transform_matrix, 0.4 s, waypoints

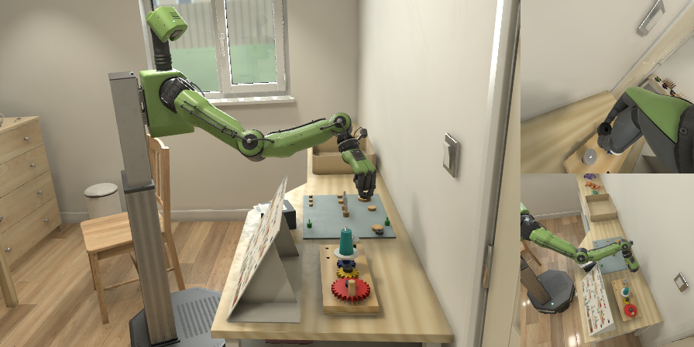R 522 -653 222, 1 -1 -100, 4 -100 1, 12, tips 15 28 124, 15 64 126, 6 46 63, -11 43 55. Base. Camera -159 -1744 737, 29 90 -32, 94 -33 -6
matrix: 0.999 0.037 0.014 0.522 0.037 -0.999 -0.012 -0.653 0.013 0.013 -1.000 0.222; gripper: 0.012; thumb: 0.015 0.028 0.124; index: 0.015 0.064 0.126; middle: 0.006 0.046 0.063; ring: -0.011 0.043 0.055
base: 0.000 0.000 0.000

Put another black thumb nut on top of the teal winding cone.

matrix: 0.999 0.036 0.013 0.523 0.037 -0.999 -0.013 -0.652 0.013 0.014 -1.000 0.223; gripper: 0.000; thumb: 0.018 0.042 0.120; index: 0.017 0.050 0.121; middle: 0.006 0.045 0.063; ring: -0.010 0.042 0.056
base: 0.002 0.000 -0.153
